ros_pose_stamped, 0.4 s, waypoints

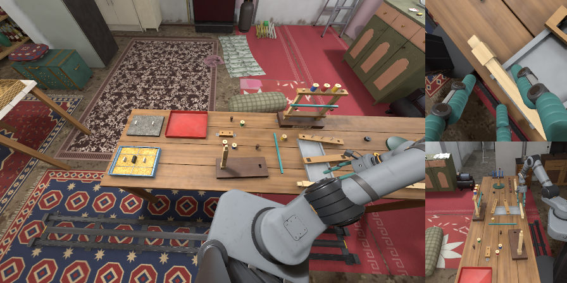R 403 -297 120, -11 31 -94, 95 30 -2, 59. Base. Camera 4 190 855, 49 17 -86, 32 -95 0
pose: {position: {x: 0.4031, y: -0.2974, z: 0.1196}, orientation: {x: -0.586, y: -0.793, z: -0.092, w: 0.140}}
gripper: {position: 0.0588}
base: {forward: 0.0000, left: 0.0000, turn_left: 0.000}

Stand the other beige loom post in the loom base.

pose: {position: {x: 0.4101, y: -0.3589, z: 0.0843}, orientation: {x: -0.601, y: -0.800, z: 0.001, w: 0.000}}
base: {forward: 0.0000, left: 0.0002, turn_left: 0.000}
